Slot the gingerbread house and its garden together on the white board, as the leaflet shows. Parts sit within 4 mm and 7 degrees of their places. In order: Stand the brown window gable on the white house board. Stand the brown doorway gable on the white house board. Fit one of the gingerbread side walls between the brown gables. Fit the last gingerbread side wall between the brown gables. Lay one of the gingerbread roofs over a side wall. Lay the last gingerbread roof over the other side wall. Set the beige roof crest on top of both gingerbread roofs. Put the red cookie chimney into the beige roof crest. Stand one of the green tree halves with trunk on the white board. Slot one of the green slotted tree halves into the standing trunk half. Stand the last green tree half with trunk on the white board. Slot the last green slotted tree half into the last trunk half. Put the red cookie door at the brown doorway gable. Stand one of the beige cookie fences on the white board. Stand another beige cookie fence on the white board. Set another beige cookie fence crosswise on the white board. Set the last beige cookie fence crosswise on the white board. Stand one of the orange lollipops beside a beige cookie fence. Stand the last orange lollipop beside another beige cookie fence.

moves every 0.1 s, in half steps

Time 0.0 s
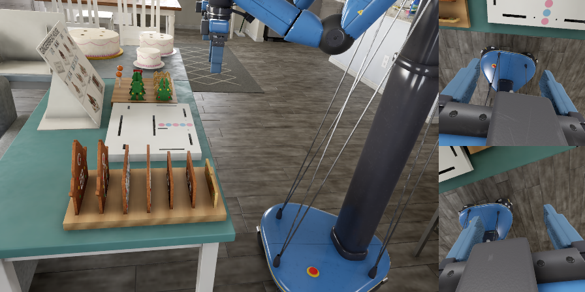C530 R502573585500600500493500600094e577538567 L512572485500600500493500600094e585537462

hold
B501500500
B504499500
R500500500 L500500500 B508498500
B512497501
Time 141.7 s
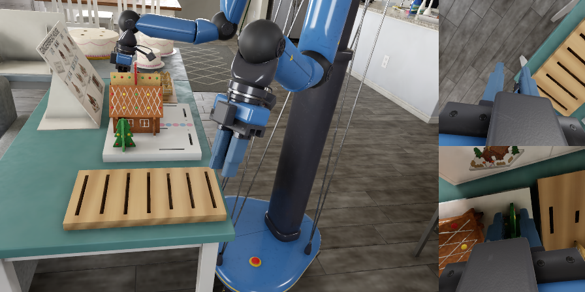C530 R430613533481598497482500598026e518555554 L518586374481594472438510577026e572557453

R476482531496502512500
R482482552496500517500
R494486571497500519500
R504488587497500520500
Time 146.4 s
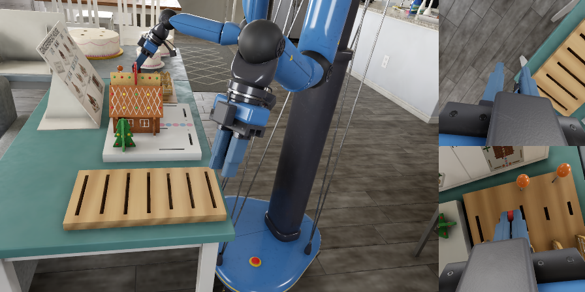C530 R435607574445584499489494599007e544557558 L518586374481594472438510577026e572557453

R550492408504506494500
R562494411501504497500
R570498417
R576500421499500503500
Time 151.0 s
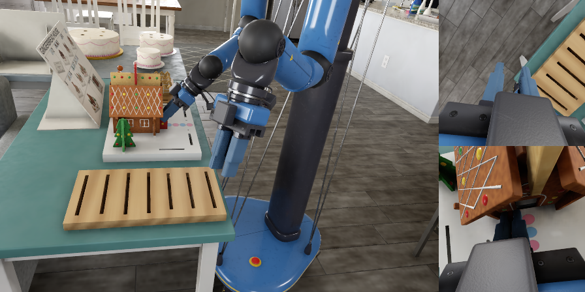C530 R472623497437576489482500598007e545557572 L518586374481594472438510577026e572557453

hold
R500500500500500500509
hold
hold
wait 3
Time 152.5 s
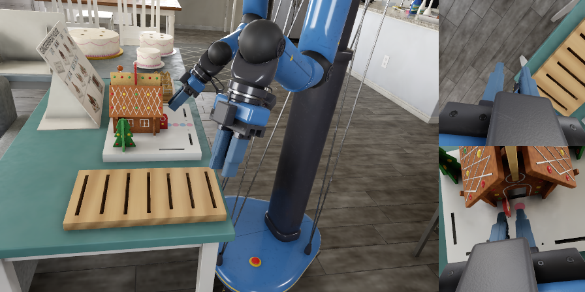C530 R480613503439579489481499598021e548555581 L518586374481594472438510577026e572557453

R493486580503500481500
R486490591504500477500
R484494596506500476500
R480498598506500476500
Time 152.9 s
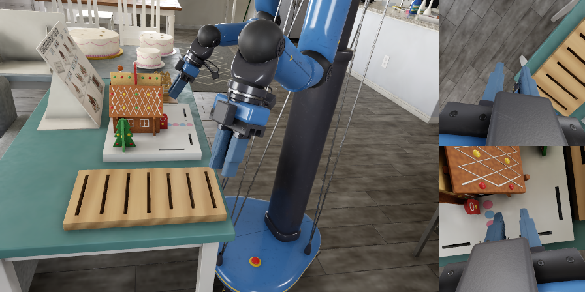C530 R478611520451587491481500598026e562551583 L518586374481594472438510577026e572557453

R478502597507500474500
R474504598507502474500
R472508603506502472500
R470510604506500472500
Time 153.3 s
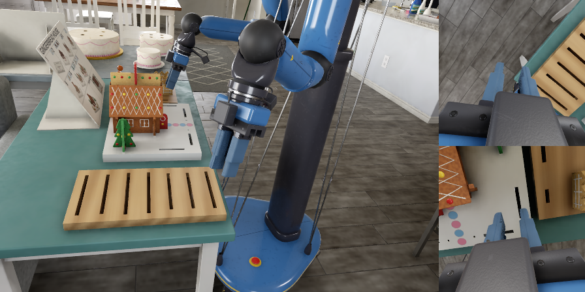C530 R472611544472596494481501598026e566553566 L518586374481594472438510577026e572557453

R470512604509500473500
R471516597507500474500
R475518589506500476500
R478518575506500478500
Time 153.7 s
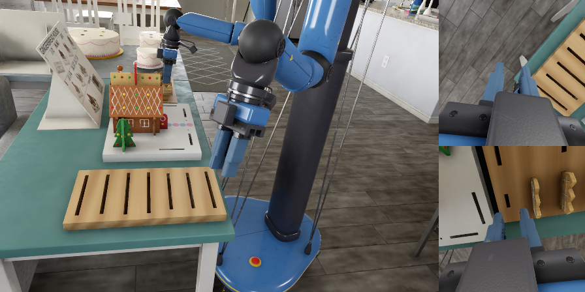C530 R466614563489599497481501598026e551557558 L518586374481594472438510577026e572557453

R481520561506500483500
R487520539505500490500
R494512517
R499506503
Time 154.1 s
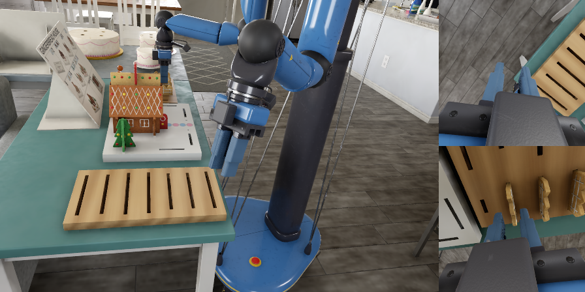C530 R463618574500600499481501598026e542558559 L517586374481594472438510577026e572557453

R500502500502502499500
hold
R500498500500500500500
hold
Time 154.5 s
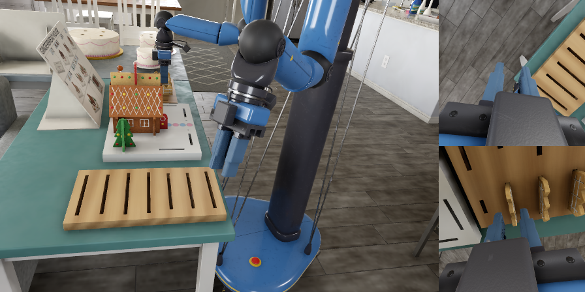C530 R463619574500600500481500598026e542558559 L518586374481594472438510577026e572557453

R500508500
R500522500
R500532500
R498534501
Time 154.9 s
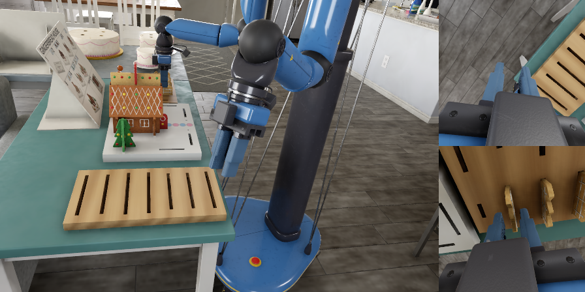C530 R463624574500600500481500598026e541558559 L518586374481594472438510577026e572557453

R498528501
R500518500
hold
R502502499
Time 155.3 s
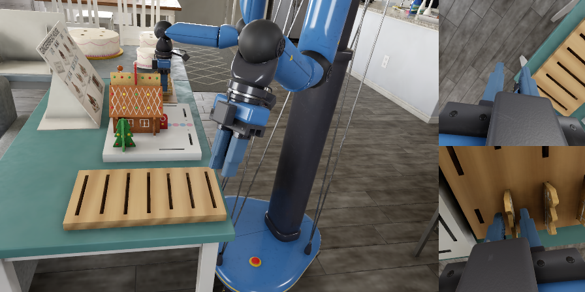C530 R463627574500600500481500598026e541558559 L518586374481594472438510577026e572557453

R502500499500500500482
hold
hold
hold
hold
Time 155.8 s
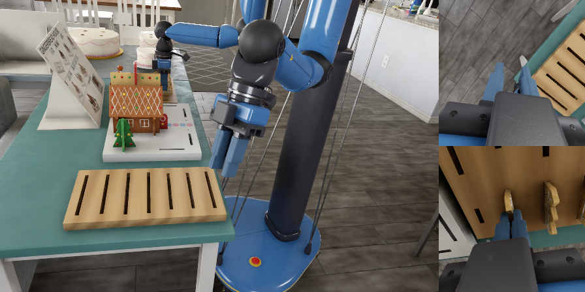C530 R463627574500600500481500598007e541558559 L518586374481594472438510577026e572557453

hold
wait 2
R500488500
R500472500
R500458500
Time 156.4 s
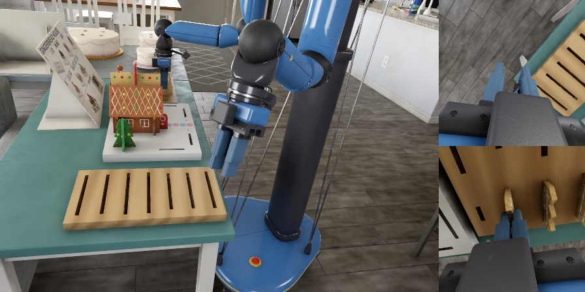C530 R463624574500600500481500598007e541558559 L518586374481594472438510577026e572557453

R503450497
R511452479
R520462458
R531472436
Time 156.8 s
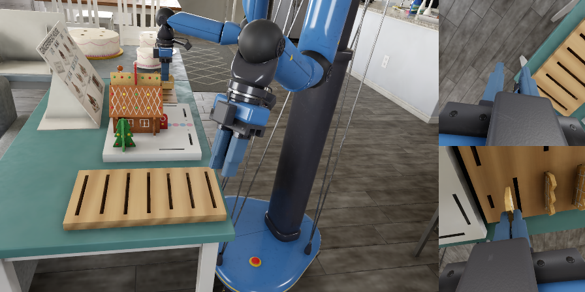C530 R465614570500600500481500598007e545557559 L518586374481594472438510577026e572557453

R538478423499500498500
R543484412
R545490405
R546494403499500498500
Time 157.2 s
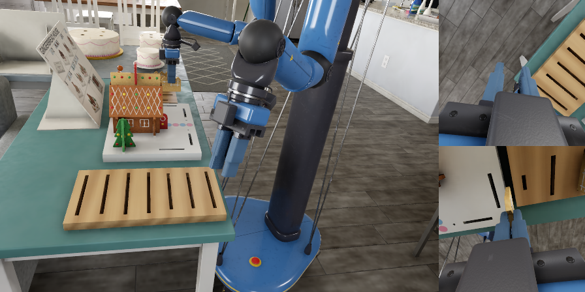C530 R475611551500600501481499598007e553556562 L518586374481594472438510577026e572557453

R545498401
R543502397497500497500
R542504398
R538504395
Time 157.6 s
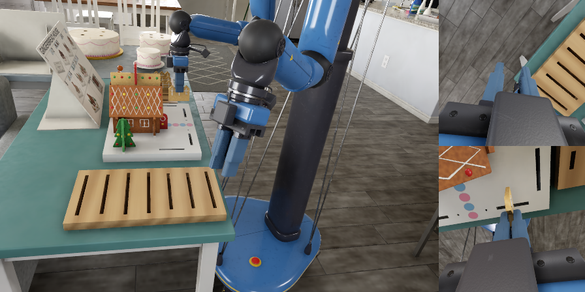C530 R484611529502600501481500598007e552556568 L518586374481594472438510577026e572557453

R535506392499498498500
R528508390
R522510391497500497500
R513512390
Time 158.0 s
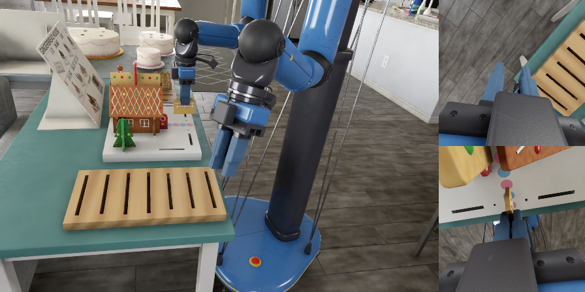C530 R491612505503600501481500598007e542557564 L518586374481594472438510577026e572557453

R502512390498500501500
R494514391
R487516396498502501500
R480516405499502503500
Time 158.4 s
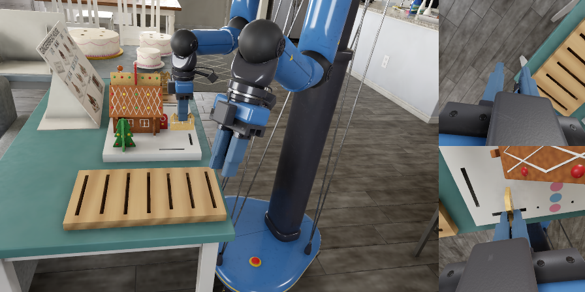C530 R491615484502600501481500598007e531557549 L518586374481594472438510577026e572557453

R477516414
R479516429499500503500
R481514447
R489510472
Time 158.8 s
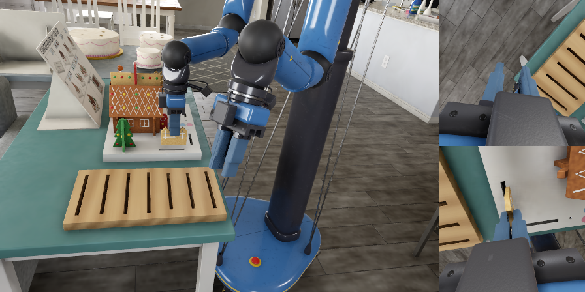C530 R486620466500600501481499598007e524553535 L518586374481594472438510577026e572557453

R496508491
hold
hold
hold
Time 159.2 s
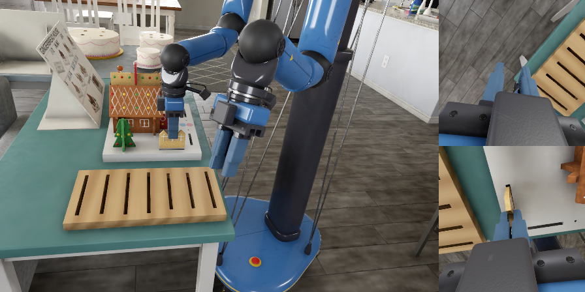C530 R485621465500600500481500598007e524553534 L518586374481594472438510577026e572557453

hold
hold
R500502500
R500506500
R500506500
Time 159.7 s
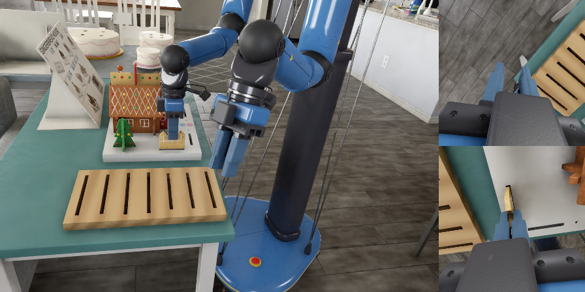C530 R485622464500600500481500598007e524553534 L518586374481594472438510577026e572557453

R500506500
R500506500
R500504500
R500504500
